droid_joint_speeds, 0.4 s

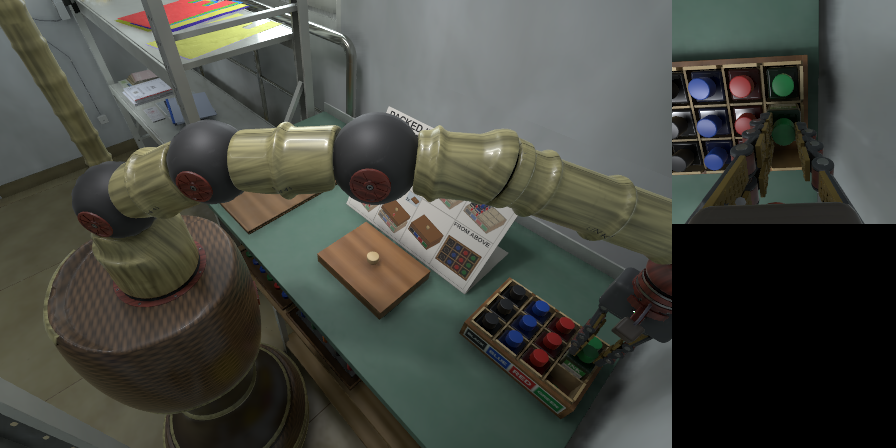R joints 32 63 8 35 0 74 -51, 741 -447 112, 0 0 -100, 33 -94 0, 25. Torso joints 258. Base. Camera 231 -543 715, 23 66 -72, 94 -35 -2

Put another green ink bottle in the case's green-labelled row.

[0.00, 0.06, 0.03, -0.01, 0.00, -0.08, 0.00, 0.89, 0.000, 0.000, 0.000, 0.000]
